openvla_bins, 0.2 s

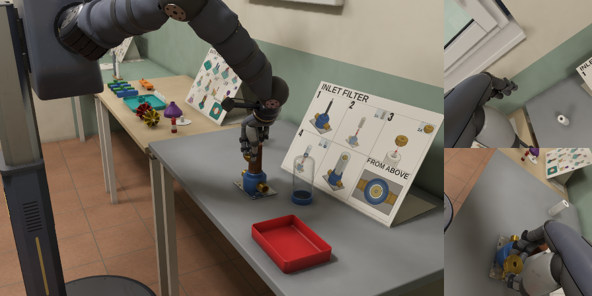R 76 18 1162, 0 93 37, -24 -36 90, 20, tips 15 28 124, 25 64 126, 7 63 125, -10 43 56, -22 42 51. L 46 -530 1300, 1 93 38, -87 19 -45, 96, tips 15 12 123, 21 -106 124, 4 -106 125, -13 -107 122, -28 -104 102. Camera 595, -1 -93 -38

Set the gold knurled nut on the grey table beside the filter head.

125 147 122 130 196 155 15 128 128 128 128 128 128 128 128 128 128 128 128 128 128 128 128 128 128 128 128 128 255 128 128 128 128 128 128 128 128 128 128 128 128 128 128 128
